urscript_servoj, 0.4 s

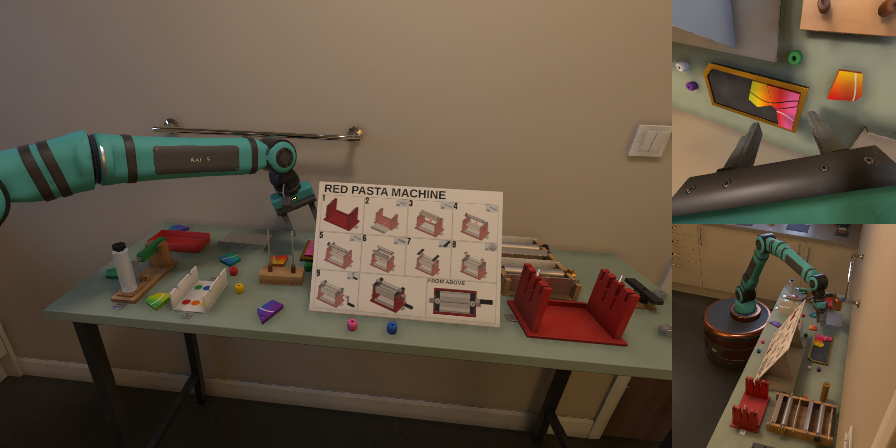R joints 67 24 72 -4 63 -65, 410 -848 943, 9 -35 -93, 4 94 -35, 64. Base. Camera -455 -662 1343, 87 -28 -41, -29 -96 3
servoj([1.1666, 0.4199, 1.2486, -0.0637, 1.1067, -1.1262])
rq_move(107)
set_base([0.000, 0.000, 0.0000])

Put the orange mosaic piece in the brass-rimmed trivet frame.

servoj([1.1476, 0.3944, 1.3067, -0.0905, 1.1218, -1.7692])
